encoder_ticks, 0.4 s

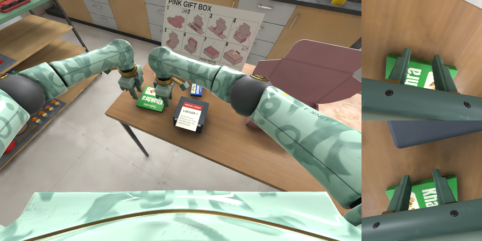R joints 75 -10 -81 46 96 -102 13, 532 56 829, -1 -2 -100, -96 28 1, 36. L joints 76 28 -82 68 102 -97 -36, 574 201 829, 1 2 -100, 96 -28 0, 36. Torso joints 317. Base. Head 0 60. Camera 141 0 1335, 50 0 -87, 0 -100 0
2900,1935,1132,2568,3142,887,2196,36,2914,2362,1115,2824,3203,939,1640,36,317,0,0,2048,2047,2734

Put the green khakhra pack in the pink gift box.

2881,1913,1128,2512,3110,928,2150,36,2891,2348,1116,2793,3176,969,1612,36,317,0,0,2048,2046,2733
